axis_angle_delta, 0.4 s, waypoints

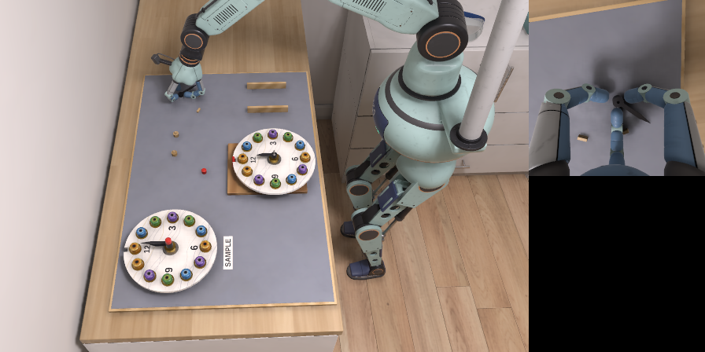R 676 -101 14, 30 -5 -95, -59 -79 -15, 24, tips 0 -21 133, 18 10 133, -16 10 130. Base. Camera 469 1031 1126, -3 -59 -81, -100 4 0

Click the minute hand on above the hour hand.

position: 0.0 0.0 3.3; rotation: 0.23 0.97 0.00 2.6; gripper: 2.9; thumb: 0.0 0.0 0.0; index: 0.0 0.0 0.0; middle: -0.6 0.3 0.4
